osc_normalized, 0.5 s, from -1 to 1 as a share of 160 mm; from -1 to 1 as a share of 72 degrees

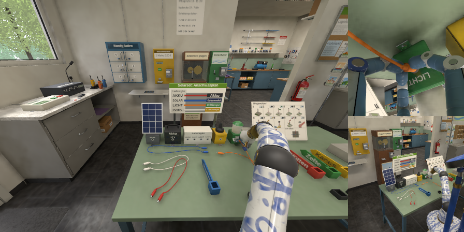R 685 -319 802, 60 0 -80, 70 48 52, 8, tips 0 -12 129, 15 4 133, -8 -3 130. Base. Camera 30 150 1328, 90 -1 -44, -1 -100 0

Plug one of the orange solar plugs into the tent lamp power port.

[-0.072, -0.001, -0.003, 0.000, 0.000, 0.000, 1.00, 0.000, 0.000, 0.000, 0.010, -0.003, 0.006, -0.011, -0.006, 0.004, 0.004, 0.000, 0.002]
